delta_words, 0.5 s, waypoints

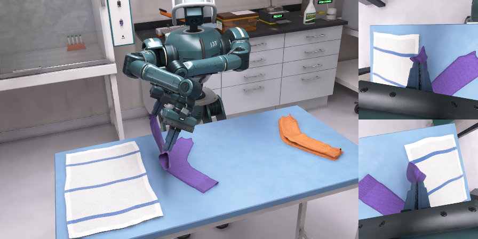R -72 634 1050, -41 85 -33, -87 -47 -15, 3. L -133 639 1330, -49 87 8, 87 47 16, 2. Base. Camera 1648, -2 45 89, 100 5 0

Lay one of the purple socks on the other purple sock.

R right 79 down 93 away 21 ccw 1 open 3 L right 73 down 93 away 26 tipaway 0 close 2 B500500500
